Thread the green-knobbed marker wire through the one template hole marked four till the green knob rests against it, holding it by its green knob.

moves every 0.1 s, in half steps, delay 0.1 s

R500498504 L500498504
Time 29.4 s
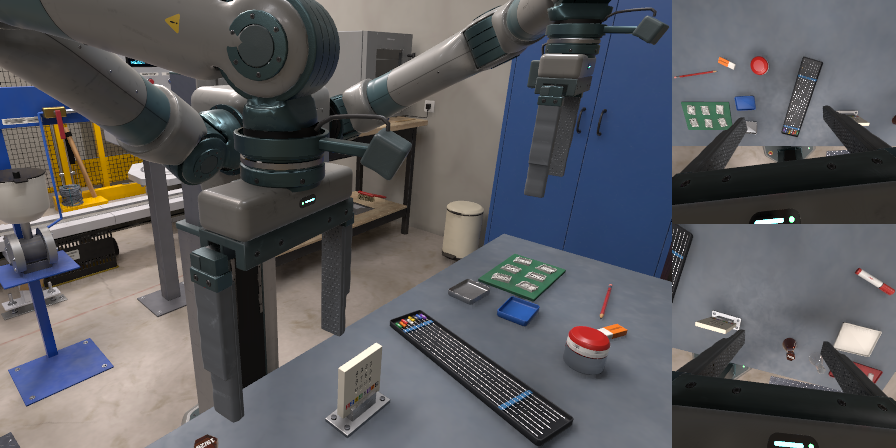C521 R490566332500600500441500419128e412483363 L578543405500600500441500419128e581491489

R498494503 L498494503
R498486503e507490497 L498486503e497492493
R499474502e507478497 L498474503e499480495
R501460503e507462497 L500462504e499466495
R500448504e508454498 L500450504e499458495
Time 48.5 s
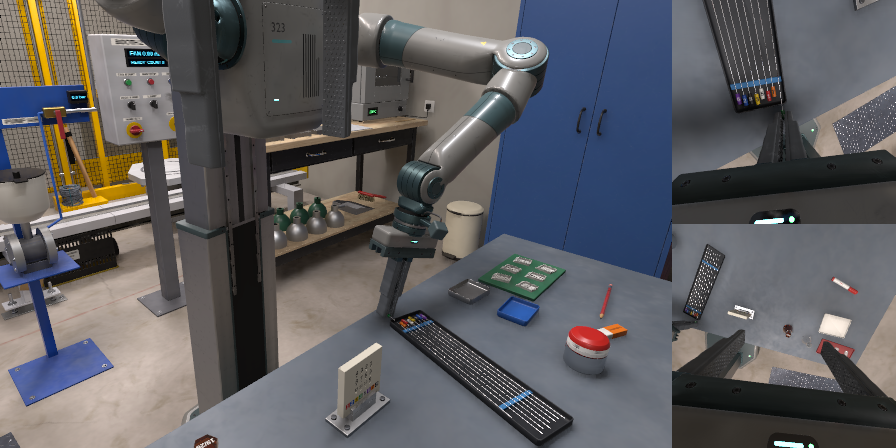C521 R490516332500600500441500419128e412433363 L527620438479597488416476451005e595505490

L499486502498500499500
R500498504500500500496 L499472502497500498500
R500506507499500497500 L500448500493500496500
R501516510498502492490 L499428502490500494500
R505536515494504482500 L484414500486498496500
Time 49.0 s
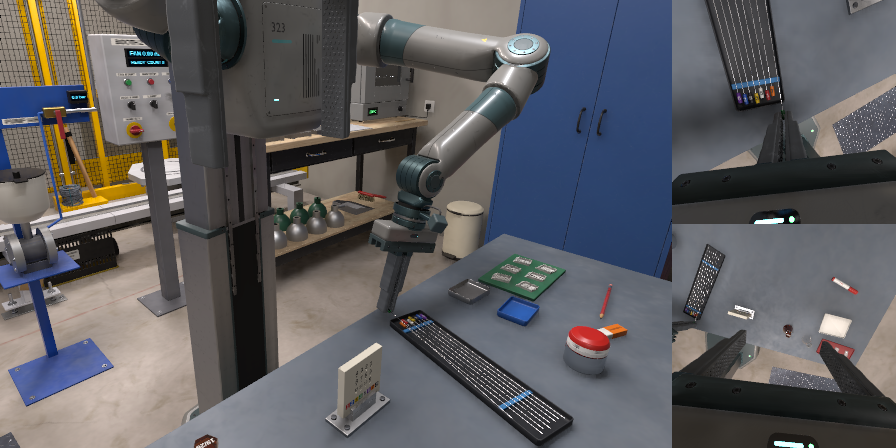C521 R490517332501600500441501419114e411434363 L527615437480597486416476451005e596501491

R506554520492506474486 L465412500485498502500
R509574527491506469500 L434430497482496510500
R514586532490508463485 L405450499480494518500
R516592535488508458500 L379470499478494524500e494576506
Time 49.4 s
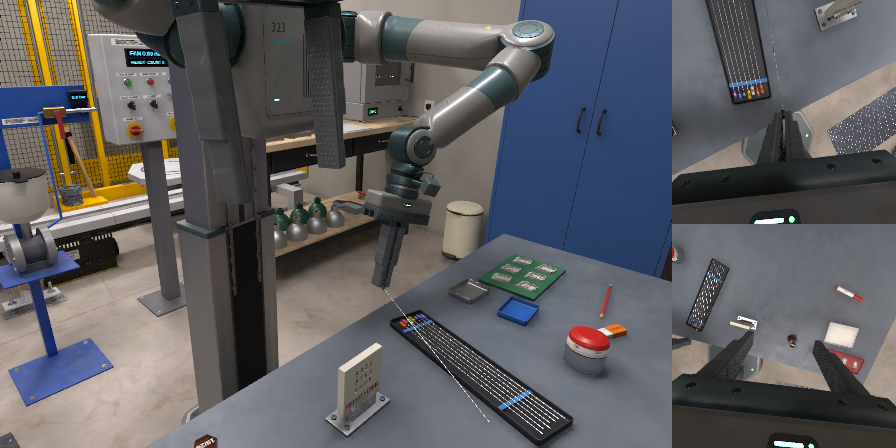C521 R491526334513599496439505421100e403440361 L523602437480595477417472452005e598497493

R518594536489508456485 L367480496476492528500e485606505
R517594538489508456500 L359486497475492529500e475626506
R515592537489508456486 L357486497474492531500e466640510
R516586535488508458500e432634503 L366486498475492529500e458636512
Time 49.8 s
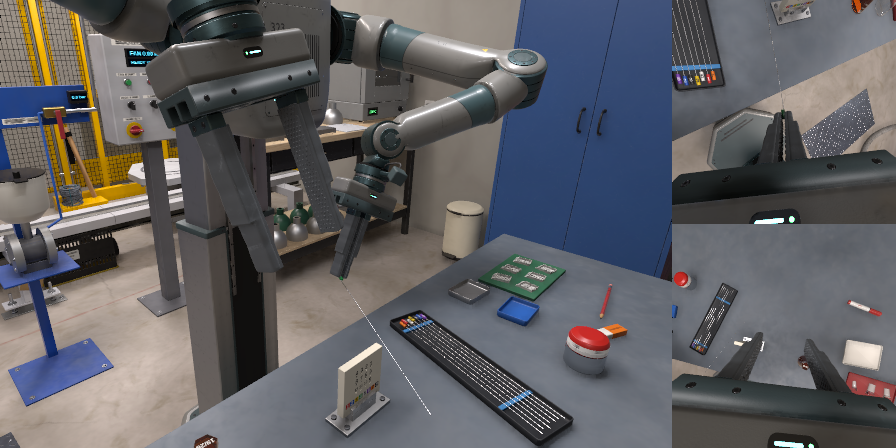C521 R494544340539591487437516424057e384466359 L498598436466586463426451454005e594519494

R515580533489508461500e453582509 L374486499476494528500
R512572531489506465485e473540509 L385486500480494525500
R509568531491506469500 L394488501481494524500
R508566529491506469480 L397488501481494524500
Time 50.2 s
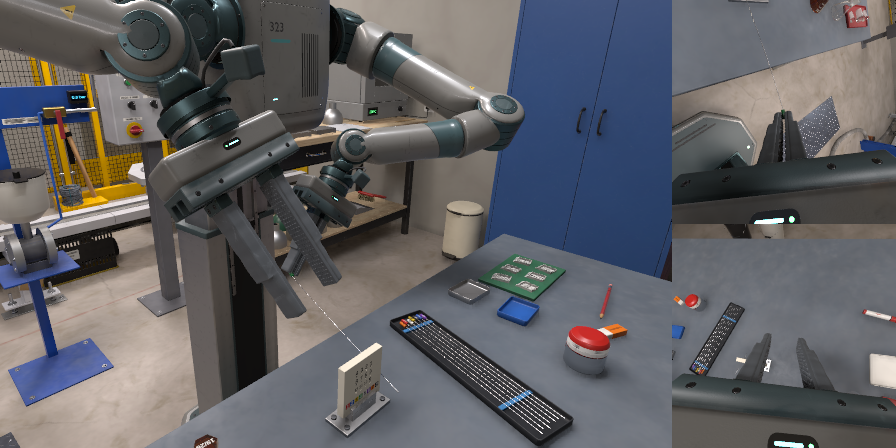C521 R497559345558579480439526425041e377478361 L476596435455575451437435459005e585541496

R508558526492506471500 L407490500483494520500
R507550523494504475500 L421490499485496517500e430616549
R506542520495504478500 L432490501486496515500e417636583
R506540518494504480500 L438492502489496514500e394656613
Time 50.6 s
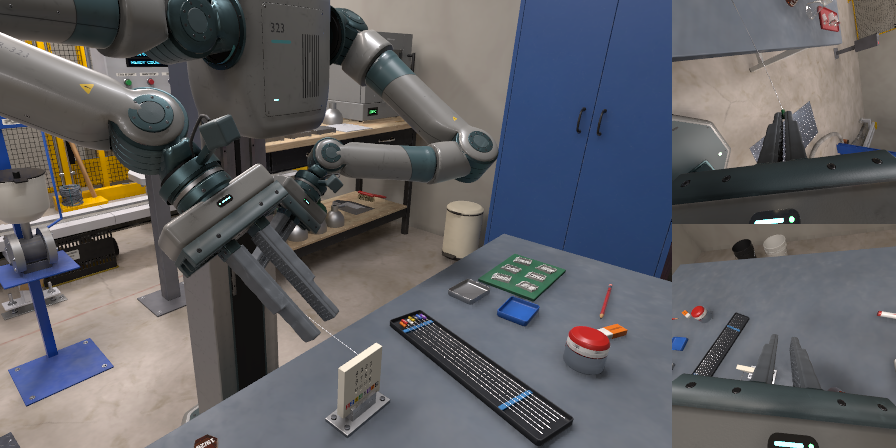C521 R498568349568569475441532426021e376484361 L462594435449565444445425463005e577555499

R506540520494504480489 L442496502489496514500e371656632
R508542521494504480500 L446506500490496513500e352642640
R510544522493504477500 L449516499488496512500e345620640
R515546525491504476500 L456528499489494510500e358590627
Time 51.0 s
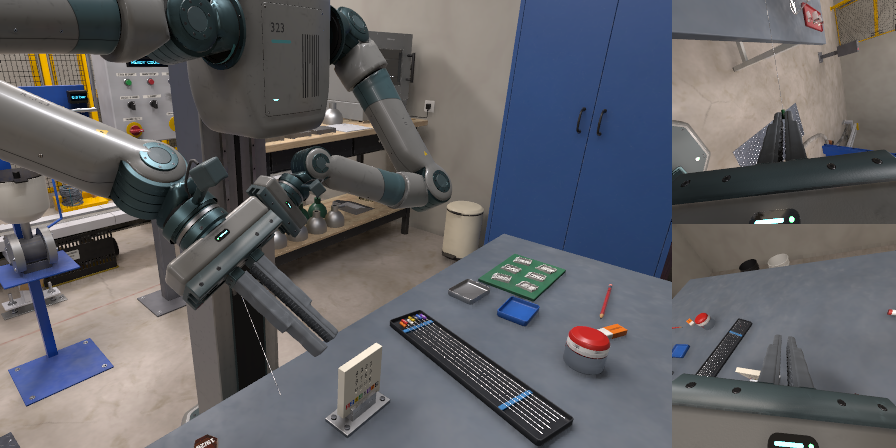C521 R499575351575559471443537426010e376492361 L452594434445557439452419467005e557580519

R523552535492506471500 L471546498490494508500e399556600
R534556544491506469500e519626511 L489558495e449526569
R546554551491506469500 L505556491495498504500e483510539
R551544552492506471500 L514540488e494504522
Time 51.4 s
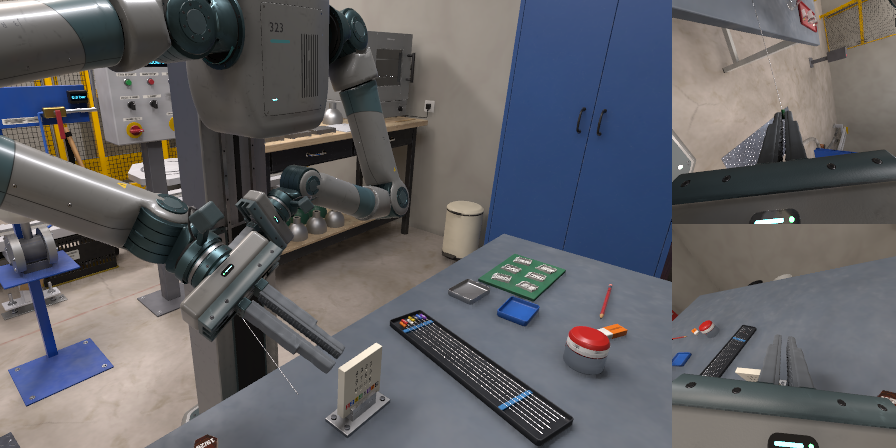C521 R504586357584543466448543426010e379515362 L446602433444551435457415470005e538592539

R541530544495504478500 L518522485e495502509
R526520530495504485500 L517508484e495502501
R513508517 L510500492e497500498
L505498496
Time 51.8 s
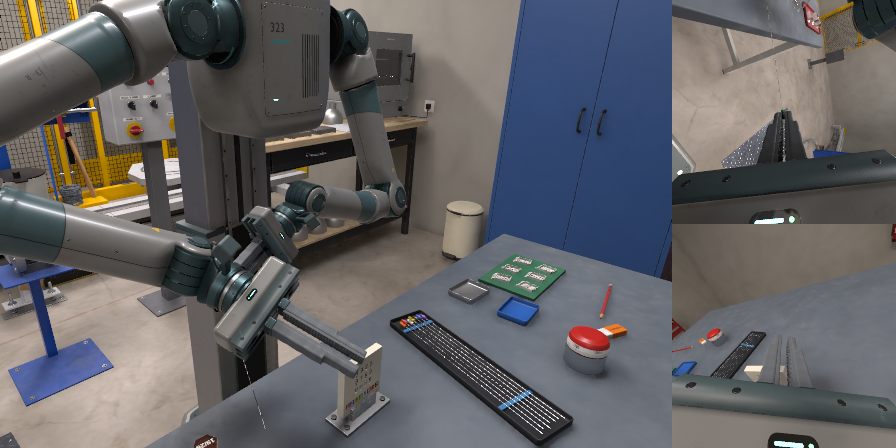C521 R510592364587531462451547426010e382530366 L449606431443550435458414471005e537593541

hold
hold
hold
hold
